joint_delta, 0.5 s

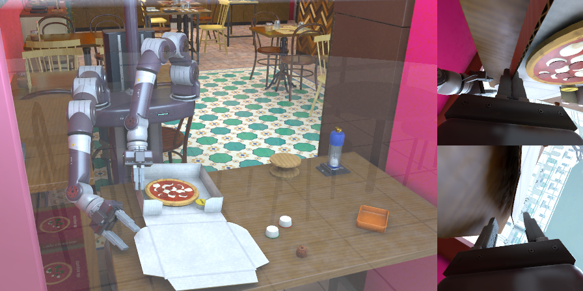R joints 12 90 -1 52 -66 -48 98, 741 -180 850, 78 52 -34, -3 57 82, 55. L joints -40 35 41 74 -100 16 136, 512 -106 882, 57 -12 -81, 3 99 -13, 6. Torso joints 725. Base. Camera 1843 -315 1610, -86 32 -40, 34 94 1

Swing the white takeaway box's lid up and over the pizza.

R493493504508511503492500 L505494498506502491497497 B500500500
